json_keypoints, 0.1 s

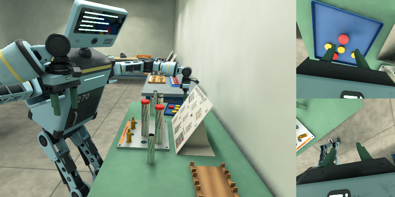R 342 -387 316, 0 1 -100, -1 -100 -1, 65. L 545 584 113, -1 0 -100, 20 -98 -1, 58. Base. Camera 836 -837 542, -37 88 -29, 92 40 2
{"right": {"points": [341.3, -387.6, 436.1, 342.1, -344.2, 316.5, 341.4, -428.8, 315.7]}, "left": {"points": [546.1, 583.7, 233.4, 552.5, 546.0, 113.2, 536.9, 622.5, 113.7]}, "base": [0.0, 0.0, 0.000]}

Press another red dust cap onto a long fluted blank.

{"right": {"points": [341.2, -387.8, 436.2, 342.2, -344.4, 316.6, 341.3, -428.9, 315.7]}, "left": {"points": [549.2, 592.3, 196.4, 556.4, 555.2, 76.0, 540.7, 631.6, 76.8]}, "base": [0.1, -0.2, 0.000]}
